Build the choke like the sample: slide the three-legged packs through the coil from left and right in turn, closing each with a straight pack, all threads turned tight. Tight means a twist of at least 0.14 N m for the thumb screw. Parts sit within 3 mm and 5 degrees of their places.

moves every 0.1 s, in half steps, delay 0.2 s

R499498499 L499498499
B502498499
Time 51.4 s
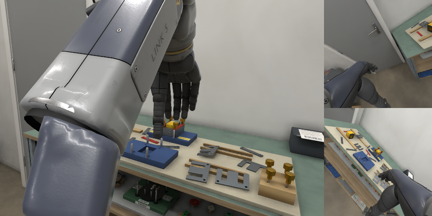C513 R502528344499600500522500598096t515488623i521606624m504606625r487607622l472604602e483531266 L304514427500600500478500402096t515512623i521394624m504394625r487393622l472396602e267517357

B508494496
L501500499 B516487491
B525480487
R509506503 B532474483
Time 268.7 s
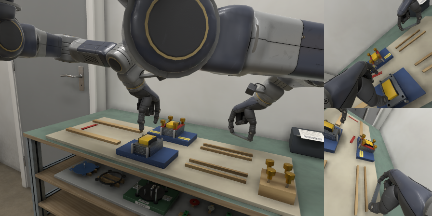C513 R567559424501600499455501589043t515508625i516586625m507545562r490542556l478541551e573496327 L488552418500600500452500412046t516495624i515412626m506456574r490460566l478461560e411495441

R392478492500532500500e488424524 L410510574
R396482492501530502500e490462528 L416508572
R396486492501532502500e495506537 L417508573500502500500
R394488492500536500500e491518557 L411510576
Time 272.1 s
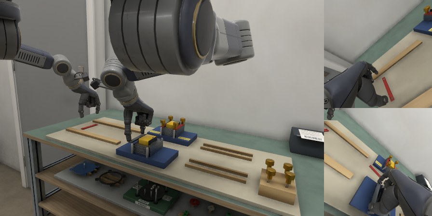C513 R480562417503600498548500588043t515508625i516586625m507545562r490542556l478541551e540490380 L421563476500600500448500414046t516495624i515412626m506456574r490460566l478461560e345488411

R503500496t501515499i501484499m500499503r500500502l500499501 L503534496
Rt500505500i500495500m500498507r500498506l501499503 L501524497
Rt500497500i499502500m500500508l501498507 L501514497
Rt500496500i499504500m500500509r500499507l500499505 L501508497e502500504
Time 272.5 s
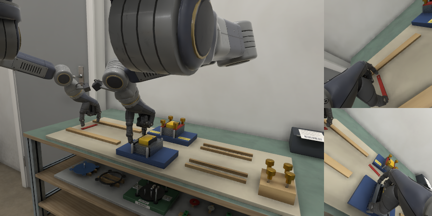C513 R481563417503600498548501588042t515508625i516586625m507545563r490542556l478541551e541490379 L422572476500600500448500414046t516495624i515412626m506456574r490460566l478461560e346495412

R499496498t500495500 L501506497
R497496499499500498500t500498500i500502500r500500502l500500502 L499504498
R493498504494500489500r500500502 Lt499499500
R488500507490500481500 Lt499496500i499504500
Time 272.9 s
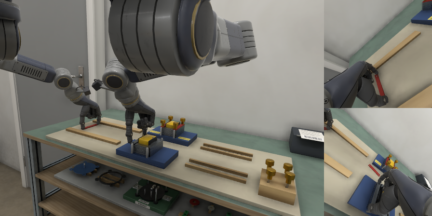C513 R481563417503600498548500588047t515505625i515589625m507544574r490540565l478539557e541490379 L422575476500600500448500414046t516495624i515412626m506456574r490460566l478461560e347496412

R484500508490498476500l501500501 Lt500495500
R485500506488498477500t500503500i500496500e444488527 Lt500495500i500505500
R492502502493500486500t500504500e465490516
R497504499i500495500l500500501e491502505 Lt499500500i500505500
